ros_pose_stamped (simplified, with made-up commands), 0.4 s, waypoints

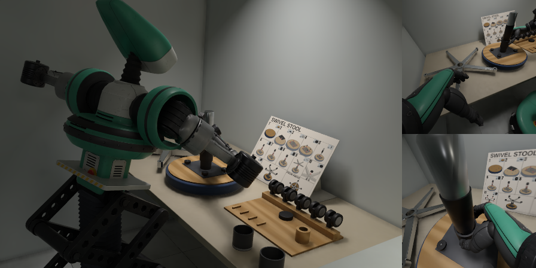R 570 51 146, 12 66 -74, 99 -17 0, 53, tips 14 13 124, 24 81 125, 6 81 125, -10 43 56, -22 42 51. L 371 524 229, -15 -46 -88, -96 29 0, 96, tips 15 12 123, 21 -106 124, 4 -106 125, -12 -107 122, -28 -104 102. Base. Camera -778 -1106 761, 71 64 -29, 68 -73 5
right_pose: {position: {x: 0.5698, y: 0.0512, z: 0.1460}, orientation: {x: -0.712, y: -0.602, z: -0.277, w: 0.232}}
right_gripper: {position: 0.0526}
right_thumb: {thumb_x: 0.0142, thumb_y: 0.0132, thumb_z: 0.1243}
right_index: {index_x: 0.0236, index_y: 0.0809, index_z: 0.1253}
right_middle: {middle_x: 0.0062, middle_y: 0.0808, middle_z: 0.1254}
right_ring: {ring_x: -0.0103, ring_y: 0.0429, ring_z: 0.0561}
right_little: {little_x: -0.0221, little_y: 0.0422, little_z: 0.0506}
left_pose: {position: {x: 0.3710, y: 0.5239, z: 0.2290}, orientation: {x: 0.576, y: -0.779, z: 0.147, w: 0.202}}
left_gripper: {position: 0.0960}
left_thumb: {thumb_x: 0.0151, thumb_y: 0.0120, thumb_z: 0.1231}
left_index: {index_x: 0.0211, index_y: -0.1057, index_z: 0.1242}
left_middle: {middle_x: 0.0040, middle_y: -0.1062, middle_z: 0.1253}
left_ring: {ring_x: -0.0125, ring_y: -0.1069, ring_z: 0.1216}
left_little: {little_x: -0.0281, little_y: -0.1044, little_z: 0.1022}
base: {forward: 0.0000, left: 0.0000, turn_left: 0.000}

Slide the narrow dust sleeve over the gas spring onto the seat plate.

right_pose: {position: {x: 0.5699, y: 0.0510, z: 0.1358}, orientation: {x: -0.712, y: -0.604, z: -0.273, w: 0.232}}
right_gripper: {position: 0.0377}
right_thumb: {thumb_x: 0.0155, thumb_y: 0.0361, thumb_z: 0.1203}
right_index: {index_x: 0.0229, index_y: 0.0680, index_z: 0.1235}
right_middle: {middle_x: 0.0060, middle_y: 0.0711, middle_z: 0.1235}
right_ring: {ring_x: -0.0107, ring_y: 0.0424, ring_z: 0.0559}
right_little: {little_x: -0.0217, little_y: 0.0422, little_z: 0.0505}
left_pose: {position: {x: 0.3709, y: 0.5234, z: 0.2299}, orientation: {x: 0.576, y: -0.779, z: 0.144, w: 0.202}}
base: {forward: 0.0000, left: -0.0003, turn_left: 0.001}
